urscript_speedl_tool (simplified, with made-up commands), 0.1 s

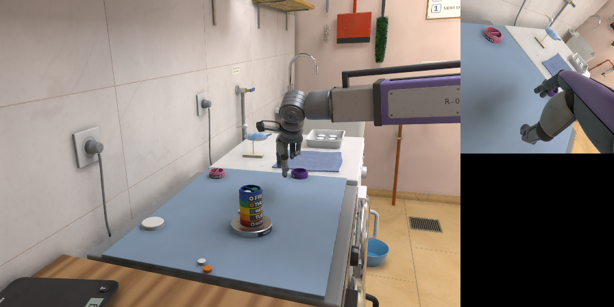R 143 361 1047, 0 100 -1, 3 1 100, 66, tips 15 8 122, 23 88 123, 6 88 123, -8 31 78, -18 32 70. Base. Camera 1307, -1 28 96, 100 4 0

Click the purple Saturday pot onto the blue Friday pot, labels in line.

speedl(in_tool([-0.078, 0.217, 0.051, -0.04, 0.00, 0.67]), a=5)
rq_move(76)
set_thumb([0.000, 0.000, 0.000])
set_index([0.000, 0.000, 0.000])
set_middle([0.000, 0.000, 0.000])
set_ring([0.000, 0.000, 0.000])
set_little([0.000, 0.000, 0.000])
set_base([0.000, 0.000, 0.00])
